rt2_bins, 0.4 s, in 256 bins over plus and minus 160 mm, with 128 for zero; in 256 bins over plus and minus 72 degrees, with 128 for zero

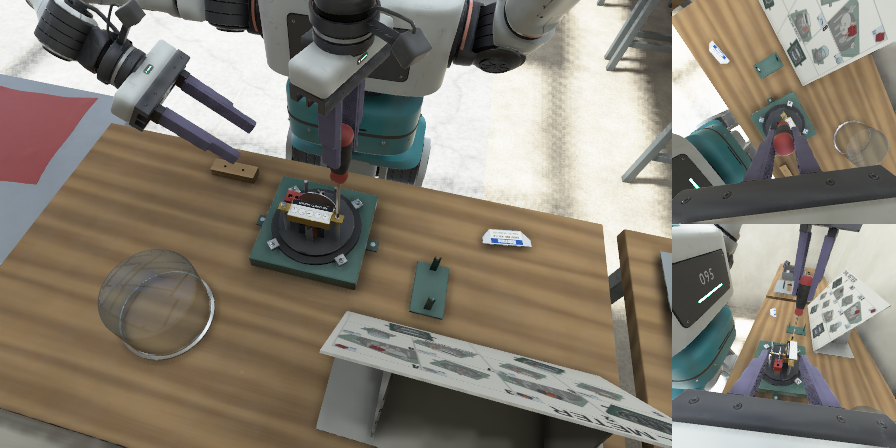R 324 -134 1107, 2 83 -56, 100 -3 0, 56. L 358 33 1161, 0 0 -100, 92 -39 0, 29. Base. Camera 747 111 1586, -53 -11 -84, -22 97 1

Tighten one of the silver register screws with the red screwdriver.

0 128 128 128 128 128 128 143 129 128 128 128 128 39 218 128 128 128
